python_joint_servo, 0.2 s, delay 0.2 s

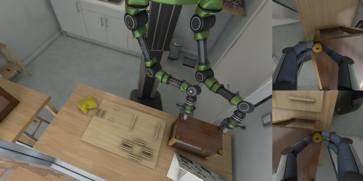R joints -44 29 80 -31 -84 -130, 547 147 1068, -1 -1 -100, -98 17 1, 23, tips 0 -22 144, 12 19 146, -12 18 146. L joints 25 32 76 33 -86 124, 654 419 1069, -1 0 -100, 82 -57 -1, 24, tips 0 21 144, 12 -19 146, -12 -20 146. Torso joints 786. Base. Camera 973 -274 2038, -55 7 -83, 3 100 6
right.servo_j([-0.764, 0.500, 1.403, -0.548, -1.469, -2.272])
right.gripper.move(0.023)
right.move_thumb(0.000, -0.022, 0.144)
right.move_index(0.012, 0.019, 0.146)
right.move_middle(-0.012, 0.018, 0.146)
left.servo_j([0.429, 0.551, 1.326, 0.583, -1.497, 2.171])
left.gripper.move(0.024)
left.move_thumb(0.000, 0.021, 0.144)
left.move_index(0.012, -0.019, 0.146)
left.move_middle(-0.012, -0.020, 0.146)
torso.move(0.786)
base.move(0.000, 0.000, 0.000)

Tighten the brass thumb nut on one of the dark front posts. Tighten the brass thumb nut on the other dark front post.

right.servo_j([-0.696, 0.430, 1.516, -0.167, -1.265, -2.902])
right.gripper.move(0.012)
right.move_thumb(0.000, -0.013, 0.142)
right.move_index(0.012, 0.011, 0.144)
right.move_middle(-0.012, 0.011, 0.144)
left.servo_j([0.373, 0.463, 1.466, 0.244, -1.264, 2.790])
left.gripper.move(0.019)
left.move_thumb(0.000, 0.020, 0.146)
left.move_index(0.012, -0.015, 0.147)
left.move_middle(-0.012, -0.017, 0.147)
